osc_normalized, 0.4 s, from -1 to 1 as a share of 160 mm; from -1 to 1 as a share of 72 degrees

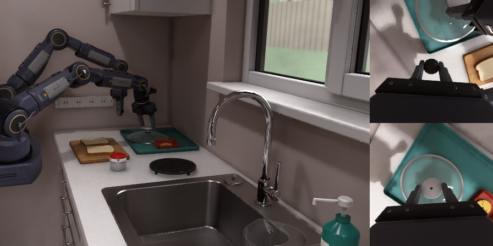R 678 124 69, 28 21 -94, 60 -80 0, 55. L 569 241 116, 0 0 -100, -48 -87 1, 36. Base. Camera 99 -1709 521, 38 90 -22, 92 -38 3

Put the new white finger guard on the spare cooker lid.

[-0.004, 0.002, -0.051, 0.000, 0.000, 0.000, 0.18, 0.000, 0.000, 0.000, 0.000, 0.000, 0.000, 0.52, 0.000, 0.000, 0.000]
